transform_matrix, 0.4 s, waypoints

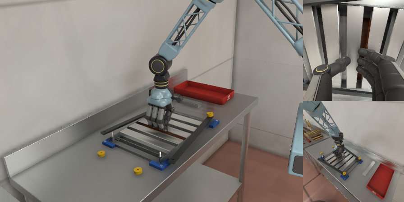R 696 -28 49, 0 1 -100, 19 98 1, 18, tips 0 -20 173, 30 21 176, 0 21 176, -30 21 176. Camera 168 1003 665, 45 -80 -40, -88 -47 -5
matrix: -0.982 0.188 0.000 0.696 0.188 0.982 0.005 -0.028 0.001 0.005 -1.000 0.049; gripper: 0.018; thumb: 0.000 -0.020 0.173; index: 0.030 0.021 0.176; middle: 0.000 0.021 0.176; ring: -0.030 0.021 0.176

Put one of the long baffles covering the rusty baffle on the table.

matrix: -0.982 0.188 -0.005 0.696 0.188 0.982 0.000 -0.021 0.005 -0.001 -1.000 0.077; gripper: 0.002; thumb: 0.000 0.009 0.158; index: 0.030 0.007 0.171; middle: 0.000 0.006 0.171; ring: -0.030 0.007 0.171
